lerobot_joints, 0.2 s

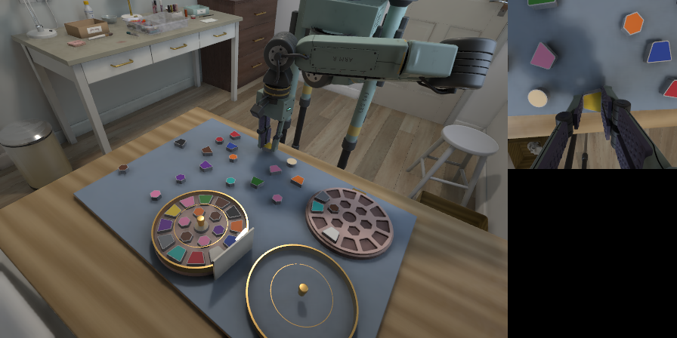R joints -67 108 74 143 66 85 -66, 497 -46 827, 0 0 -100, -20 -98 0, 24. Torso joints 551. Base. Camera 1068 176 1257, -68 -32 -66, -47 88 7
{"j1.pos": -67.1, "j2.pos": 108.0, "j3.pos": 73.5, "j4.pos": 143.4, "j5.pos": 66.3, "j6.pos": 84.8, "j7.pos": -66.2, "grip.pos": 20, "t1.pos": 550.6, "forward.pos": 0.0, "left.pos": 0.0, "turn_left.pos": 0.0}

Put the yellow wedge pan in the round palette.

{"j1.pos": -69.3, "j2.pos": 107.2, "j3.pos": 71.1, "j4.pos": 142.3, "j5.pos": 64.7, "j6.pos": 87.3, "j7.pos": -60.7, "grip.pos": 16, "t1.pos": 550.5, "forward.pos": -0.1, "left.pos": 0.2, "turn_left.pos": 0.0}
